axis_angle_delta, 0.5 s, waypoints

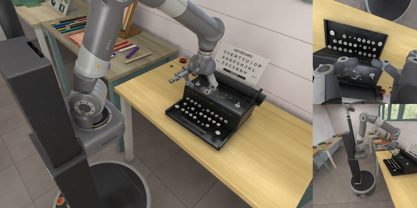R 508 -157 199, 1 0 -100, -24 97 0, 34, tips 0 -29 158, 30 122 160, 0 27 160, -30 125 157. Base. Camera -163 -575 784, 52 53 -67, 74 -67 5

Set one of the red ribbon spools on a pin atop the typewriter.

position: 0.1 0.0 -0.1; rotation: 0.04 1.00 0.00 0.3; gripper: 3.4; thumb: 0.0 0.0 0.0; index: 0.0 0.4 -0.3; middle: 0.0 0.0 0.0; ring: 0.0 0.0 0.0
base: 10.8 0.0 -0.1
